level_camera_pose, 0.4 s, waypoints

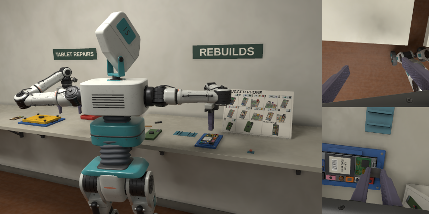R 297 556 1653, 1 100 0, 43 -1 90, 23. L -605 437 1728, 0 100 0, 98 0 -20, 128. Base. Camera 616, -1 24 97, 100 4 0
R574639663501600500543499590023 L349609682500600500598500480128 B500500500

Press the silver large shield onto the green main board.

R569642658500600500540500592015
